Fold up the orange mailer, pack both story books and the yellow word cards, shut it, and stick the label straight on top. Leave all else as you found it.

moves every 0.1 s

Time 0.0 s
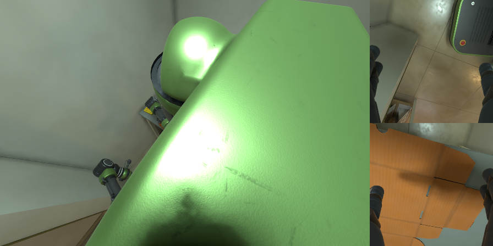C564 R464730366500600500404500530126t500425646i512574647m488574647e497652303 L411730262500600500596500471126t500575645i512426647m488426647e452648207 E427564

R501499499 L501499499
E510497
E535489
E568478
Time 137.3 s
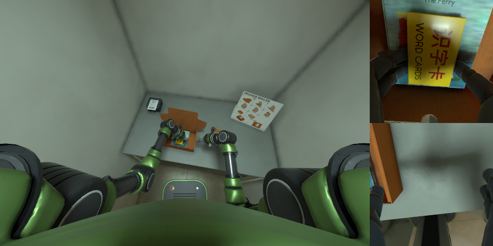C560 R544706326504598517598500478126t500425646i512574647m488574647e557653226 L493730341500600500597500478057t500537645i512463647m488463647e453653264 E500560

Lt500504500i500495500m500495500
Lt500513500i500486500m500486500
Lt500517500i500479499m500479499
Li500478498m500478498
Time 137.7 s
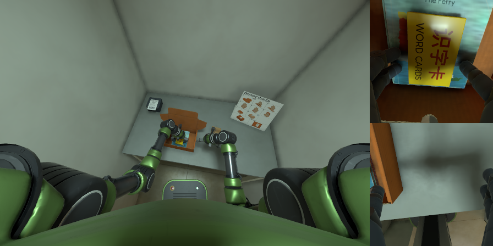C560 R544706326504598517598500478126t500425646i512574647m488574647e558653226 L493730341500600500597500478085t500550646i512448647m488448647e453653264 E500560

Li500486498m500485498
Li500499500m500499500
Li500505501m500505501
L500497499i500506501m500507501
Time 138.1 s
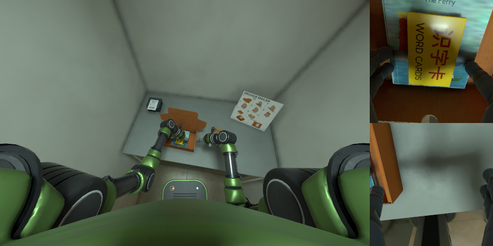C560 R544705326504598517598500478126t500425646i512574647m488574647e558653226 L493730341500600500597500478095t500555645i512443646m488443646e453653264 E500560

L500489499
L500480499
L500469500i500501500
L500461498
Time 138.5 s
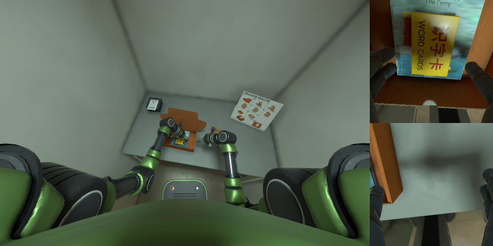C560 R544705326504598517598500478126t500425646i512574647m488574647e558653226 L493722341501600501597500478093t500555645i512445646m488446646e453653262 E500560

L499456493
L497458485
L494472476
L493488471
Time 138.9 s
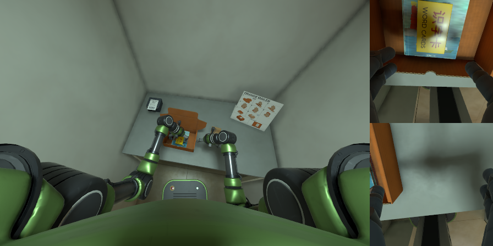C560 R544706326504598517598500478126t500425646i512574647m488574647e557653226 L491710335501600501598500478093t500555645i512445646m488446646e451654257 E500560

L495499477
hold
hold
L500500499
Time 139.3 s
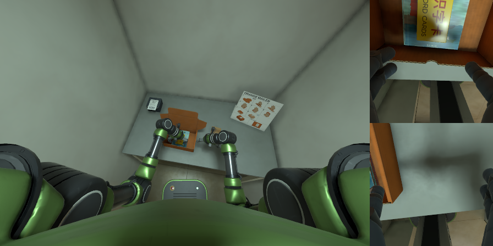C560 R544705326504598517598500478126t500425646i512574647m488574647e558653227 L491710331500600500597500478093t500555645i512445646m488446646e450655252 E500560

hold
B500501499
B502508492
B506522478
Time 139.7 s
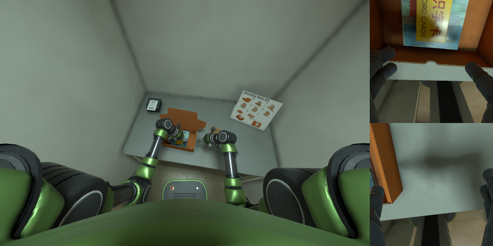C560 R543706326503598517598501478126t500425646i512574647m488574647e557653227 L490710331500600500597500478093t500555645i512445646m488446646e449655252 E500560

B510537464
B513547454
B515552449
B515552449
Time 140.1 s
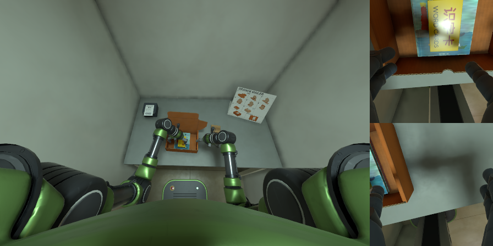C560 R544705326504598517598500478126t500425646i512574647m488574647e561653227 L490710331501600500597499478093t500555645i512445646m488446646e453655250 E500560

B513546454
L504499499500500501500 B510535464
B506521478
hold
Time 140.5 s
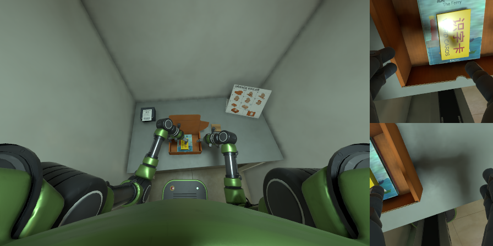C560 R545705326504598517598500478126t500425646i512574647m488574647e560653225 L492710331500600500597500478093t500555645i512445646m488446646e452655251 E500560

hold
hold
hold
hold
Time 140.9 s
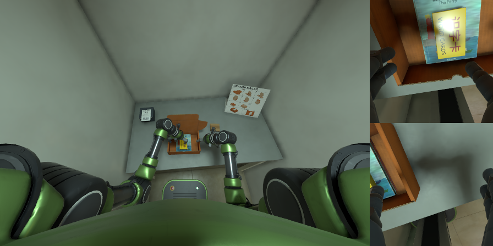C560 R543706326504598517598500478126t500425646i512574647m488574647e556653227 L490710331500600500598500478093t500555645i512445646m488446646e448655252 E500560

L497500501
hold
hold
hold
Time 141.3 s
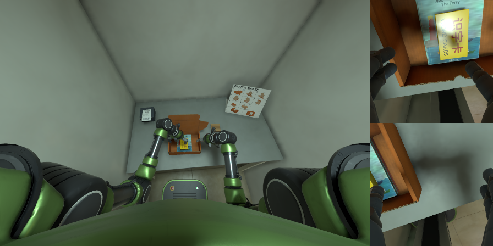C560 R544705326504598517598500478126t500425646i512574647m488574647e558653226 L491710331500600500598500478093t500555645i512445646m488446646e450655252 E500560

R501494508503494503500t500502500i500497500m500498500 L493493489501501506500t500497500i500503500m500503500
R500489518505488506500t500510500i500489500m500489500 L485486478502501513500t500495500i500506500m500506500
R499483530508481509500t500511500i500489500m500488500 L475478466502502520500t500494500
R499479537510476511500t500510499i500489499m500489499 L469474462503502523500t500494500i500506500m500506500
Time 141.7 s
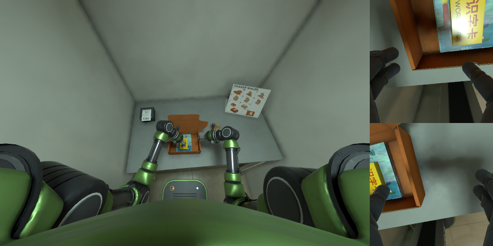C560 R543702333493597524599508494111t500435646i512563647m488563647e557654232 L484705323484599503596516476083t500550645i512450646m488451646e448655247 E500560

R499477541512473513500t500509499i500490499m500490499 L467473474505503516500t500497500i500503500m500503500
R500476543512472513500t500510499i500489499m500489499 L468475494507505505500t500493500i500506500m500506500
R500476543512472513500t500511500i500488500m500488500 L471479520509506490500t500499500i500502500m500501500
R499476543512473513500t500511500i500494500m500494500 L473483540511508479500
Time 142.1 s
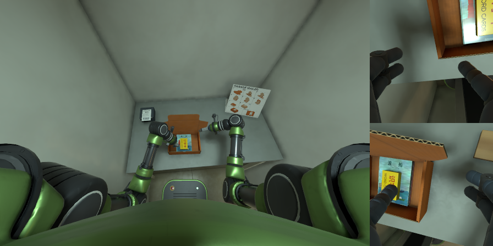C560 R542693349468590531593522530087t500447646i512551646m488551646e559655251 L473696324483598513594520472074t500546645i512455646m488455646e446655239 E500560

R499479538510477512500t500505500i500494500m500494500 L474485551512509472500
R499482530508481510500t500504500 L475485554512509470500
R500489518505488506500t500502500i500496500m500496500 L475485555513509469500
R500494507i500499500m500499500 L475485554513509470500
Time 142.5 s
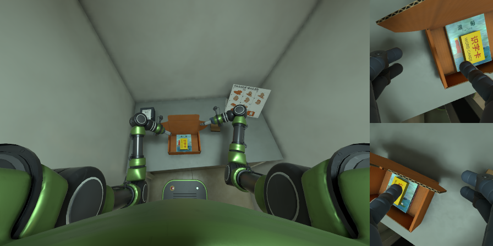C560 R542688359452582530581528551078t500452646i512547646m488546646e563652266 L466691343521594527592490462076t500547645i512454646m488454646e447655248 E500560

L477486547512508474500
L481488538510506479500
L488492523506504487500
hold
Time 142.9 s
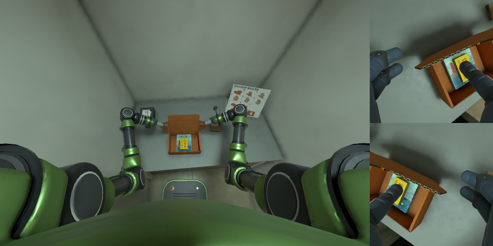C560 R542688359452582530581528552077t500452646i512546646m488546646e564652267 L460687356545583533584473454076t500547645i512454646m488454646e443653261 E500560

hold
hold
hold
hold
L500500499
